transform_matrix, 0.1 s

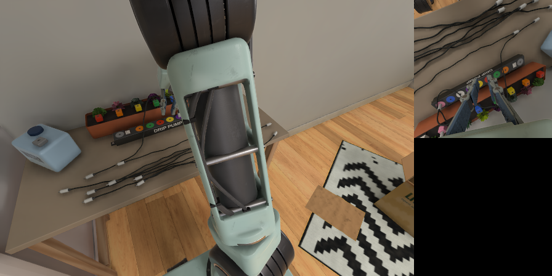R 560 -14 931, 26 20 -95, 11 97 23, 24. Base. Camera -7 100 1348, 63 -30 -71, -43 -90 0
matrix: -0.960 0.106 0.257 0.560 0.160 0.967 0.198 -0.014 -0.228 0.232 -0.946 0.931; gripper: 0.024
base: 0.000 0.000 0.000

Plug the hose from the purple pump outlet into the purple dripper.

matrix: -0.957 0.227 0.179 0.553 0.268 0.929 0.254 0.018 -0.109 0.291 -0.950 0.934
